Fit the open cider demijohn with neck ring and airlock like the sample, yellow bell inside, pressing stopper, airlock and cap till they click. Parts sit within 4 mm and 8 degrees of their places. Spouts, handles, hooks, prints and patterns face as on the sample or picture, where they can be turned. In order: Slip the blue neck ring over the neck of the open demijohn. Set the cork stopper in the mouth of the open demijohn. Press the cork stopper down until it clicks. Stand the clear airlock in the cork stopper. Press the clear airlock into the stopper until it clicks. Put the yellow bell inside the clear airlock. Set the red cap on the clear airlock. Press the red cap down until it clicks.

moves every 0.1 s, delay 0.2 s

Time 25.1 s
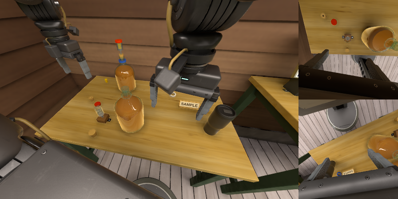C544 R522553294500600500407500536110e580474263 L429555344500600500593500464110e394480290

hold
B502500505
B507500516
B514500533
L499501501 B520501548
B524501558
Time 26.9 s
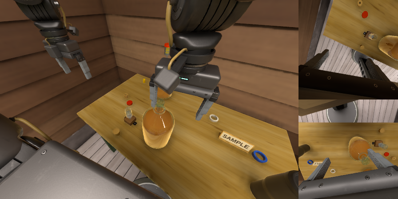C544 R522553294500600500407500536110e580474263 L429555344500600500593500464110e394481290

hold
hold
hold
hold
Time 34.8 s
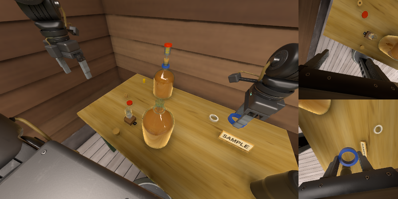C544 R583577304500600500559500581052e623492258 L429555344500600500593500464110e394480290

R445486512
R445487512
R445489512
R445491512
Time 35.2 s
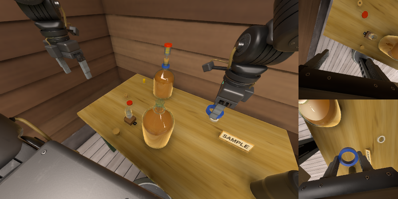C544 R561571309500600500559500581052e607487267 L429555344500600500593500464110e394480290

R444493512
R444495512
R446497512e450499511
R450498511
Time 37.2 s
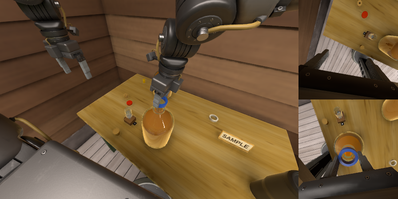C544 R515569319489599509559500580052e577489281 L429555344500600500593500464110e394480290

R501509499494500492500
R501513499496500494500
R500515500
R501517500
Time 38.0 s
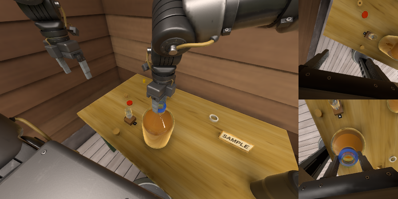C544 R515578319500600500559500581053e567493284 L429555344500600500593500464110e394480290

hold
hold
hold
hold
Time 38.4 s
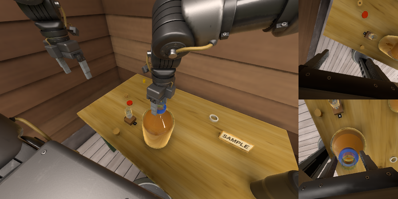C544 R515579319500600500559500581066e567493285 L429556344500600500593500464110e394480290

R500494500 L502500505501500500460
R500487500 L506500512502500499460
R500475500 L513502524503500499460
R501465500 L518505534505500498460
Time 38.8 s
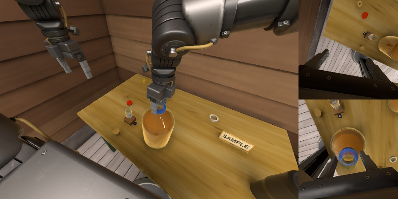C544 R515578319500600500559500581066e567493284 L429556346500600501593500464108e394480291

R503460499500503500500 L522510542507500497469e510510530
R508460497500506500504 L523515547508500497500e507517535
R520464492500511500500 L523522547508500497500e507520537
R533469487500515500500 L523528546508500497500e505525537
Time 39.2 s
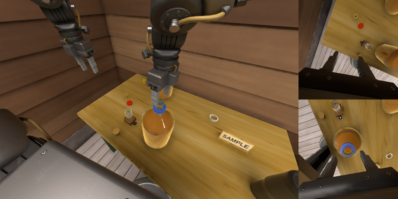C544 R515564318500600501561499579066e566487279 L436558360503600508593500464055e399482299

R544476483500518500500e536481473 L523532543509500496500e503527535
R548484481500518500500e539484473 L521535539509500496500
R546490481499517500500e541490478 L518538536509500496500
R540496483499515500500 L516542534508500497500
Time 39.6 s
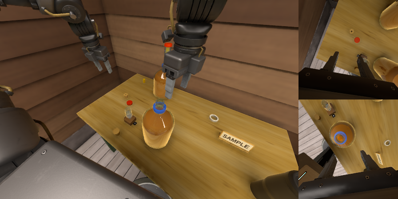C544 R529552313500600501576499564070e575479270 L445570378507598518593500464055e401491314

R530500488499511500500 L515546532508500497500
R519501493500506499500 L514548529508500497500
R509500497500503499500 L512549524509500496500
L510550521509500496500
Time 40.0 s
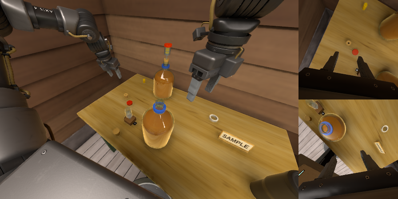C544 R544551307500600501587500549070e590477263 L451587391511595528593500464055e404500325

L507551517509500496500
L507552514508500496500
L505550510508500497500
L504544506507500497500e501527512
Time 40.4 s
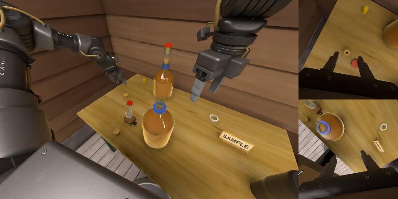C544 R545551307501600501588499548070e592477262 L455607399515591539593500464055e406512334

L502532503505500498500
L500520501503500499500
L500509500502500499500
hold
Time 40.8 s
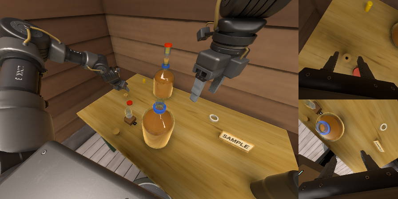C544 R545551307501600501588499548070e592477262 L457623402518587545593500464055e406523339

hold
hold
hold
L500505500
L500511499500501500500
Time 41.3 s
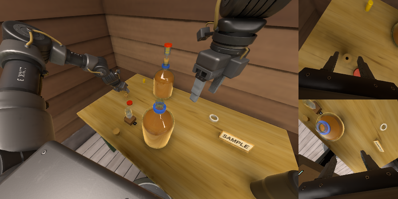C544 R545551307501600501588499548070e592477262 L457624402518587547593500464055e406525339

L500519499
L500523499
L501521499
L500515500
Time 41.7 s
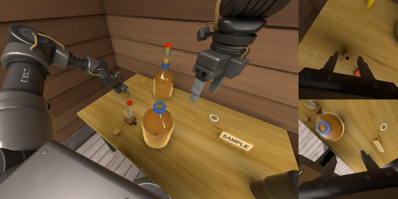C544 R545551307501600501588499548070e592477262 L457630402519587546593500463055e406527340

L500507500
hold
hold
L500500500500500500460
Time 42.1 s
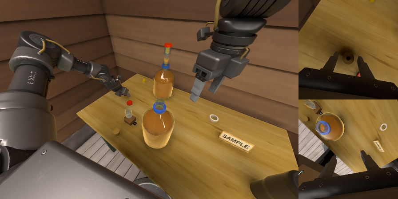C544 R545551307501600501588499548070e592477262 L457635401519587547593500463055e407531342

L500500500500500500460
L500500500500500500460
L500499500500500500460
L500499500500500500468
hold
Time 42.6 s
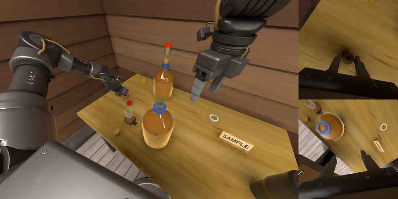C544 R545551307501600501588499548070e592477262 L457635401519586547593500463032e407531342

L500499499
L501494499
L501485499500502500500
L503470497500506500500
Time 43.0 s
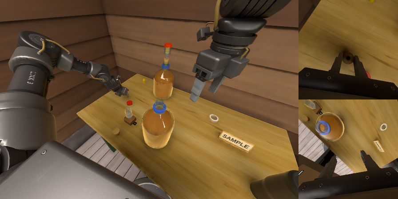C544 R545551307501600501588499548070e592477262 L457635401519587547593500463031e407531342

L505458494500511500500
R500500499 L509449489500514501500
L512445485500515500500
L516445479499515500500
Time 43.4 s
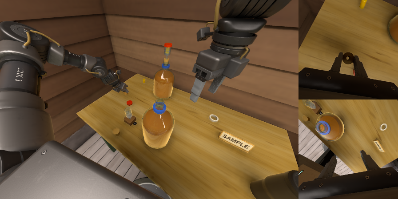C544 R545551307501600501588499548070e592477262 L458622400523586545589500454031e404525338

L518448475499516500500
L521451471500516501500
L524454468500516500500
L526456465500516500500
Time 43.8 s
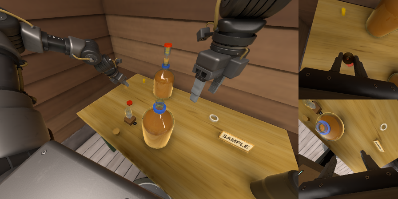C544 R545551307501600501588499548070e592477262 L464600391532587538577500436031e399513330

L528459462499516500500
L529463460499516500500
L530466459499516500500
R500500500 L531469457500516500500
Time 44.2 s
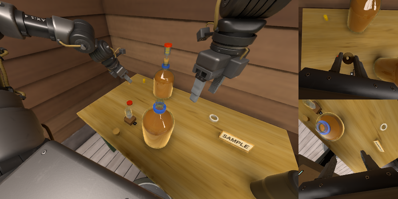C544 R545551307501600501588499548070e592477262 L475583377540587531561500421031e398503323

L532471455500516500500
L533474453500516500500
L533478453499516500500
L533481452499516500500e513486494
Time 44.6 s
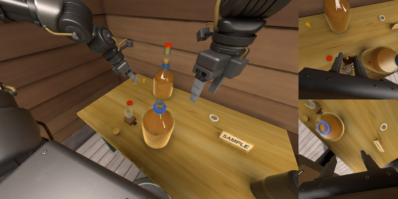C544 R545551307501600501588499548070e592477262 L488571359545587521542501409031e401494317

L533484452499516500500e513493501
L534488451500516499500e515495505
L534491451500516499500e519497509
L532494453499515500500e522496508
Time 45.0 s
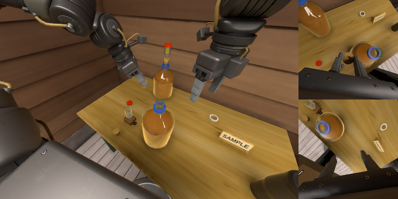C544 R545551307501600501588499548070e592477262 L501563340548587511521500402031e407488315

L530496457499513500500e523498509
L522498468499510499500e518501510
L514499480500506499500e512502508
L506499491500503499500
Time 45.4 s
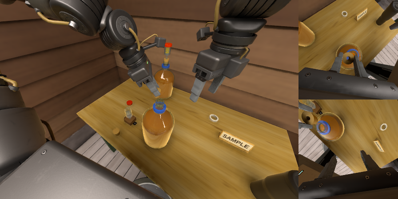C544 R545551307501600501588499548070e592477262 L513561322549587501502500400031e415486318

L502500497
hold
hold
L500503500
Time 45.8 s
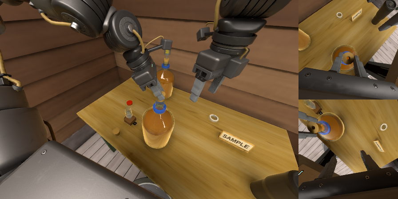C544 R545551307501600501588499548070e592477262 L516561318550586499498500400031e418486320

L499507500501500500500
L499511500
L500513499
L500512500
L500510500501500500512
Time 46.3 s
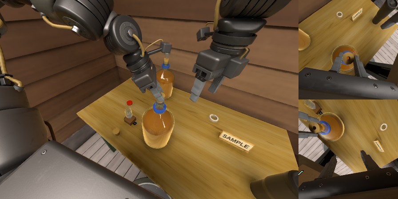C544 R545551307501600501588499548070e592477262 L516563319550586500498501400031e419487320

L500506500
hold
hold
hold
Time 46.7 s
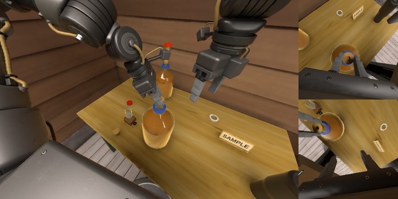C544 R545551307501600501588499548070e592477262 L516567318550587500497502400038e420488322

hold
L501496500499500500500
L502491500
L503488499499501500500
L503489499
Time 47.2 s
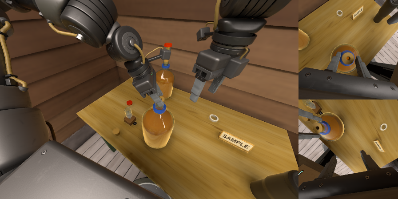C544 R545551307501600501588499548070e592477262 L516567319550587500498501400043e420488322

L502493500
hold
hold
L500500500499500500472
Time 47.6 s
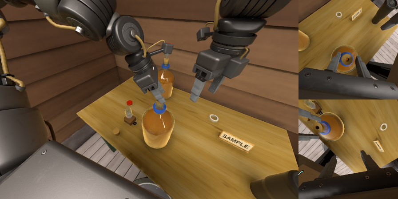C544 R545551307501600501588499548070e592477262 L517563318550587499497500400043e420486321

hold
L500500500500500500500
hold
hold
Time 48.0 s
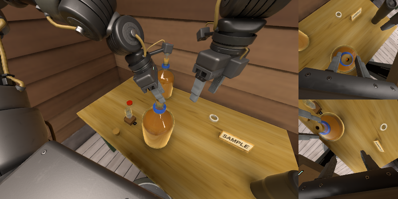C544 R545551307501600501588499548070e592477262 L517563318550587498497499400034e420487321

hold
L500501500
L500504500
L500508500
L500510499
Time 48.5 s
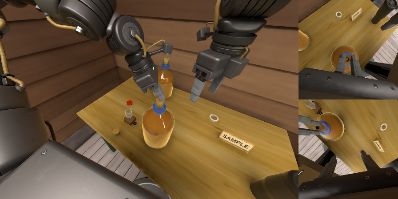C544 R545551307501600501588499548070e592477262 L517563319550587498497500400015e420487321

L499512499
L500515500
L500516500
L500516500
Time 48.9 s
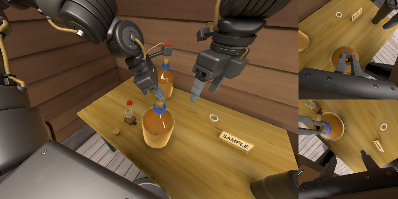C544 R545551307501600501588499548070e592477262 L517565319551586499497501400015e420487322

hold
hold
L500511500e506503505
L500504500e504501502
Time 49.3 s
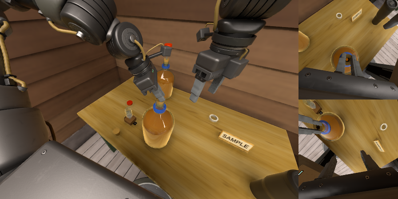C544 R545551307501600501588499548070e592477263 L517565319552585499497501400015e420488322

L499491500e500496496
L497480501499500502540e494493491
L487478507500500501540
L476488513500500500540
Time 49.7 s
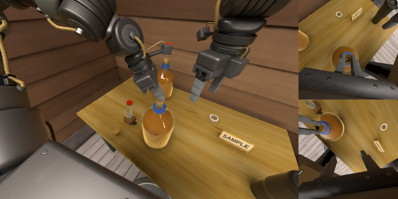C544 R545551307500600500588499548070e592477262 L516563319550587498497500400015e419487321

L465500521500500500539
L459510526
L456518528e460527501
L458524526e463530502
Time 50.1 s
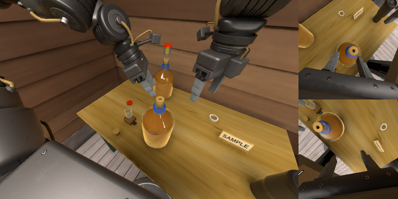C544 R545551307501600501588499548070e592477262 L506559325550587498497500400058e410489318

L461530524e468532503
L464535522
L467539520
L470543518
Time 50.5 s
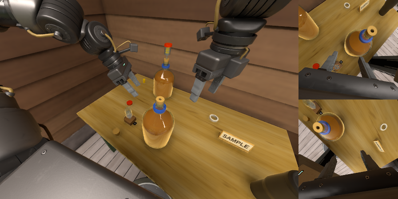C544 R545551307501600501588499548070e592477262 L490569335550586498496499400061e395501319

L476546515
L480549512
L486547508
L491542505e496524509
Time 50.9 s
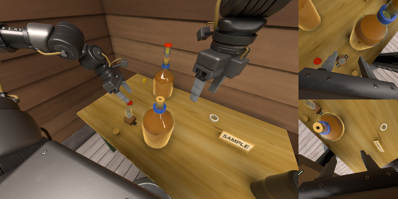C544 R545550307501600501588499548070e592477262 L479587342550587498496499400061e386513320

L495531503
L498519501501499500500
L500509500
L500503500
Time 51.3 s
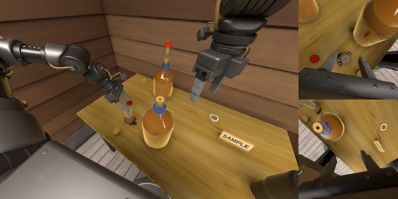C544 R545550307501600501588499548070e592477262 L475602344550587498496500400061e384522323

hold
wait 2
L500504500
L500510499
L500521500
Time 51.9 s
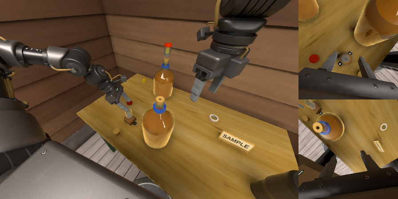C544 R545550307501600501588499548070e592477262 L475603344550587499497500400061e384523324

L500529500
L500533500499500500500
L500530500e509507510
L500523499e509501508
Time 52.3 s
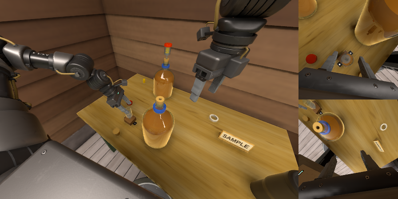C544 R545550307501600501588499548070e592477262 L475611344550587499497500400061e385527326

L500515499e506499505
L500507500
hold
hold
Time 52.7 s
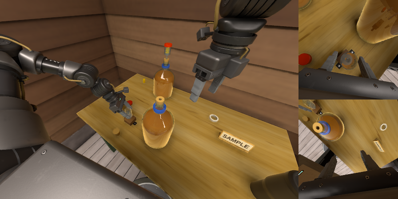C544 R545551307501600501588499548070e592477262 L475621344550587498497499400061e388528329

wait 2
L500500499
L500500499500500500460
L500500500500500500460
L500500500500500500460
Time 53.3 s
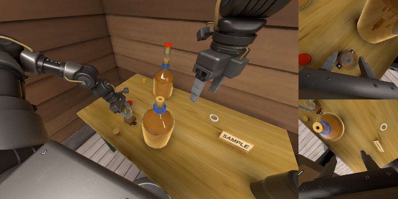C544 R545551307501600501588499548070e592477262 L475621344550587498497499400061e389528330

L500500500500500500460
L500499500
L500493500
L500484500
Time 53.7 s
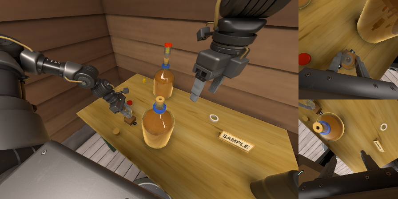C544 R545551307501600501588499548070e592477262 L475621344550587498497499400039e389528329

L501469499
L502457498500501500500
L504447497500502500500
L507442496500503501500
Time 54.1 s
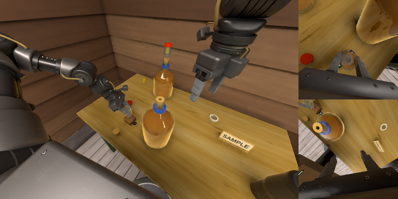C544 R545551307501600501588499548070e592477262 L475615344550587498497499400039e387525327

L510441494500503501500
L513441492500503500500e505471486
L517442490e507472487
L520444488500502500500e511470488
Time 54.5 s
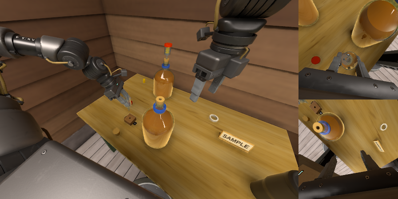C544 R545551307501600501588499548070e592477262 L477593342549587497494500400039e387513321

L524446485500503500500
L528448483499503500500
L532451481499503500500
L535455479500503500500
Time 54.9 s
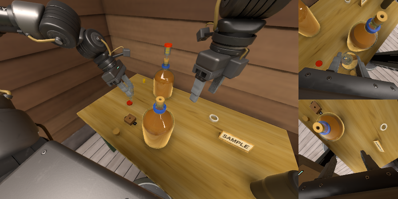C544 R545551307501600501588499548070e592477262 L485570338549587496491500400039e391501315

L539460476500503499500
L542466474500503499500
L543475474500503499500e534480500
L542484475e534484502
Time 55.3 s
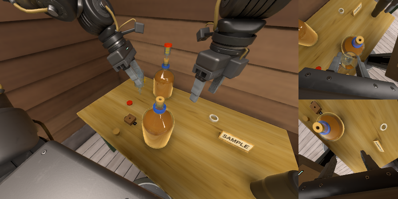C544 R545551307501600501588499548070e592477262 L499552329549587493487500401039e402488312

L532492481500502499500
L521497487
L509499494
hold
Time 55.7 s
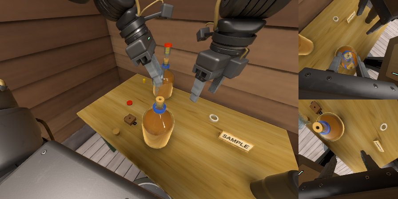C544 R545551307501600501588499548070e592477262 L514544320549587492484500401039e415481311

hold
hold
hold
L500504500500500501500
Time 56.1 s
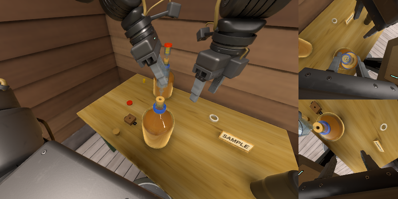C544 R545551307501600501588499548070e592477262 L517544318549587492484500401039e417480312

L500507500
L499511499
L499513499
L500514500e501508512
